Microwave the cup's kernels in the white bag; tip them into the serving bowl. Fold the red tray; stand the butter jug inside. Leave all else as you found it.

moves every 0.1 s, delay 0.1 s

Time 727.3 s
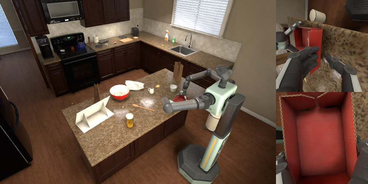C536 R640843666476594476430501571126t500406632i523585640m500589637r477601630e728753695 L604832628551569552452573450018t500519644i523483646m500483646r477483646e568748523

L517500517503500498500t500505502i500497501m500497501r500497501e498506516
L517501517
L518502516499500501500m500497501r500497501
L520502512492500507500m500498501
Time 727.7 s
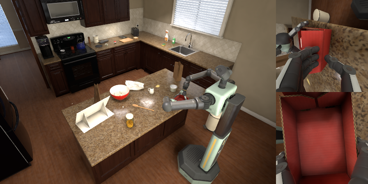C536 R640843666476594476430501571126t500406632i523585640m500589637r477601630e728753695 L611832635553565555455576454013t500515644i523485646m500485646r477485646e567750529

L522502507485500514500r500498500
L520501502481500518500
L516503500480500519500e506472559
L512503499480500519500i500501500r500501500
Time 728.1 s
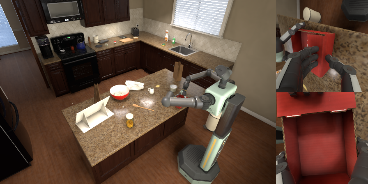C536 R640843666476594476430501571126t500406632i523585640m500589637r477601630e728753695 L620833639540581542443558441017t500518645i523483646m500482647r477483647e567745545

L510503497481500519500r500501500
L506502497487500513500
Lm500501499r500501500
Li500502500
